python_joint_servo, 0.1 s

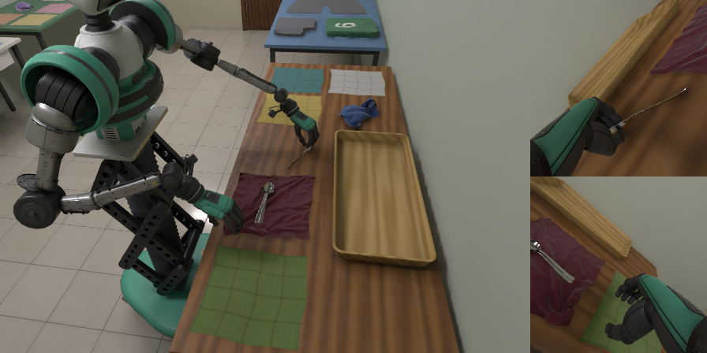R joints -29 23 -7 135 0 -61 24, 334 -203 901, 9 1 -100, 100 0 9, 50, tips 15 14 124, 21 79 125, 4 79 125, -13 80 122, -28 81 110. L joints 26 50 -45 69 81 -27 -31, 528 338 805, 10 -4 -99, -90 42 -11, 0, tips 16 -44 121, 21 -58 124, 4 -59 124, -12 -63 121, -28 -58 109. Torso joints 379. Base. Camera 575 -858 1680, -14 74 -66, 99 15 -3
right.servo_j([-0.509, 0.397, -0.126, 2.357, 0.005, -1.067, 0.415])
right.gripper.move(0.050)
right.move_thumb(0.015, 0.014, 0.124)
right.move_index(0.021, 0.079, 0.125)
right.move_middle(0.004, 0.079, 0.125)
right.move_ring(-0.013, 0.080, 0.122)
right.move_little(-0.028, 0.081, 0.110)
left.servo_j([0.461, 0.866, -0.790, 1.210, 1.405, -0.465, -0.539])
left.gripper.move(0.000)
left.move_thumb(0.016, -0.044, 0.121)
left.move_index(0.021, -0.058, 0.124)
left.move_middle(0.004, -0.059, 0.124)
left.move_ring(-0.012, -0.063, 0.121)
left.move_little(-0.028, -0.058, 0.109)
torso.move(0.379)
base.move(0.000, 0.000, 0.000)

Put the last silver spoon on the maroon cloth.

right.move_index(0.021, 0.078, 0.125)
right.move_middle(0.004, 0.078, 0.125)
left.servo_j([0.446, 0.876, -0.776, 1.225, 1.435, -0.455, -0.561])
left.move_thumb(0.017, -0.055, 0.116)
left.move_index(0.021, -0.048, 0.120)
left.move_middle(0.004, -0.056, 0.123)
left.move_ring(-0.012, -0.063, 0.120)
